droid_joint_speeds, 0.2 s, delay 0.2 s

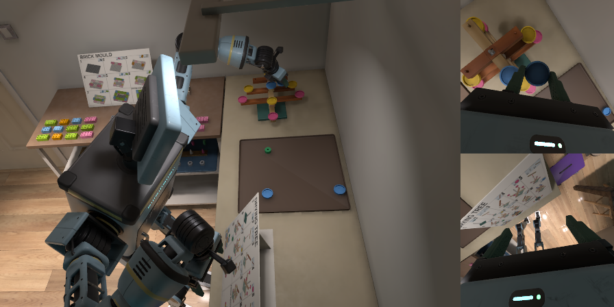R joints 143 43 -87 104 -63 106 -114, 431 -199 402, 0 0 -100, 0 -100 0, 110. L joints 53 121 -49 97 -89 56 57, 317 753 266, 20 43 -88, 89 -45 -2, 47. Torso joints 430. Base. Camera 727 -471 1274, -35 56 -75, 91 39 -12

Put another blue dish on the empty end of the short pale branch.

[0.00, 0.00, 0.00, 0.00, 0.00, 0.00, 0.00, 0.00, 0.13, 0.09, -0.45, -0.28, 0.12, -0.17, -0.03, 0.65, 0.000, 0.000, 0.000, 0.00]
